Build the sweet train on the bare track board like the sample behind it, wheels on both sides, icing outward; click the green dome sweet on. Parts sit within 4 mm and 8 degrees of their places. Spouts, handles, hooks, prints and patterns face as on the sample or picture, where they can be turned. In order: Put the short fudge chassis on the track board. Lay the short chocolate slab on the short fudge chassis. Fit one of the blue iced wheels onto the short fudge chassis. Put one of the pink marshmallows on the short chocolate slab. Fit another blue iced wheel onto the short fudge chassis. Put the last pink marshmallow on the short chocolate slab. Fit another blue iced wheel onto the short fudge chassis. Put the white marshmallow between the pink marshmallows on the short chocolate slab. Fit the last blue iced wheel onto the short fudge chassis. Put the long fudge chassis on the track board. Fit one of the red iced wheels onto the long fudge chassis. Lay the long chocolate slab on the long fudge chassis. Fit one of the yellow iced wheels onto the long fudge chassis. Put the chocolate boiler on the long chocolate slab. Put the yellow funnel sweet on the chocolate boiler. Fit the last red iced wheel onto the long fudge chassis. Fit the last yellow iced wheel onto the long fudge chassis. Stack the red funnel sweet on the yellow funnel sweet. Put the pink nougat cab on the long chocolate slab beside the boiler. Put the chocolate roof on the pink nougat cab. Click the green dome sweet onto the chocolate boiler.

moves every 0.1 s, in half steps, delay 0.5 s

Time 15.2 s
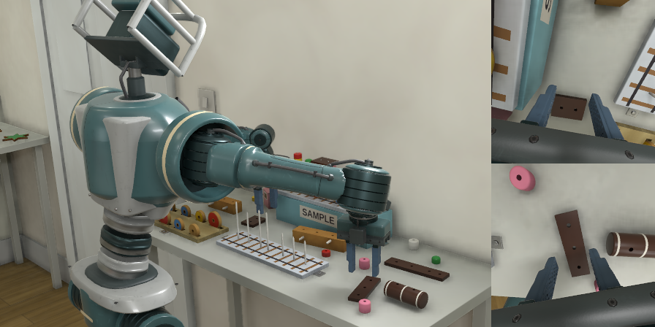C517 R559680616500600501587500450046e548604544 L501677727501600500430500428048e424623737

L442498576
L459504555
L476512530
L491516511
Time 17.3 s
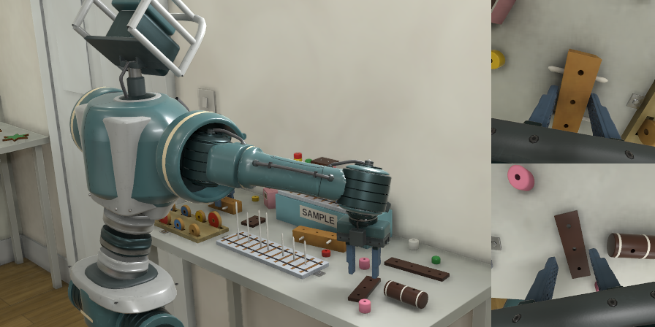C517 R559680616500600501587500450046e548604544 L473687763500600499429500430040e402620740

hold
L500490500500500500496
L503480497500500500509
L508474485
L514474468e501488504
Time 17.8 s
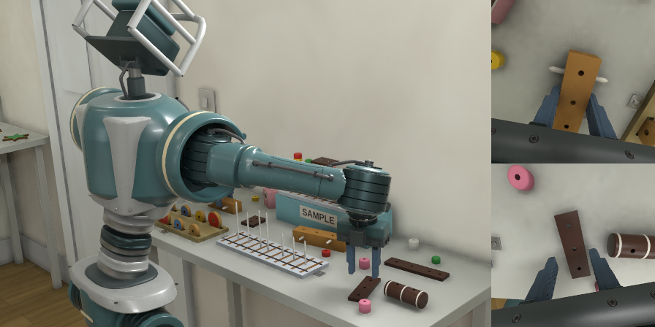C517 R559680616500600501587500450046e548604544 L473686763500600499429499430036e402620740

Re501494501 L525472441
L537470419
L544468398500502500500
L549464388
L552462386
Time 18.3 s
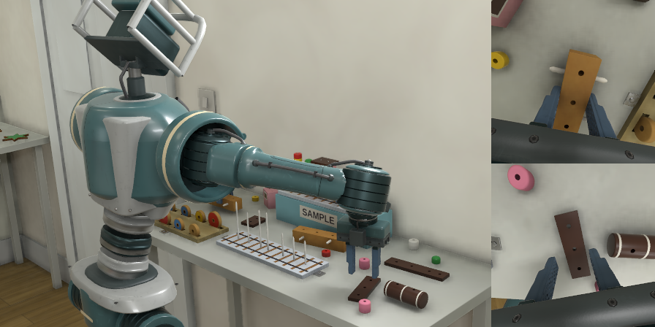C517 R559680616500600501587500450046e548604544 L474683761500600499429500430036e402619740

L552464386
L551464384
L551462384499502499500
L552462383
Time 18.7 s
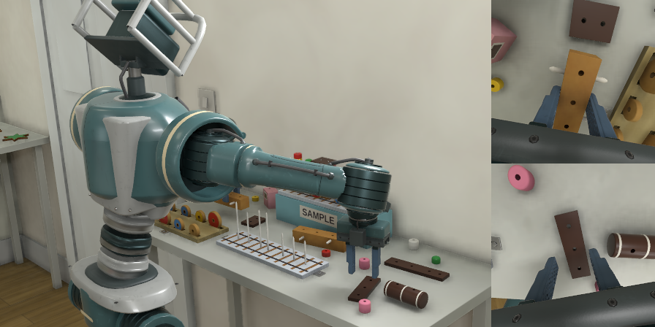C517 R559680616500600501587500450046e548603545 L482676743500600499429500430037e408619740

L552464386e593502473
L552464386499502501500e599480474
L551464384e600458472
L551462384500502500500e600452464
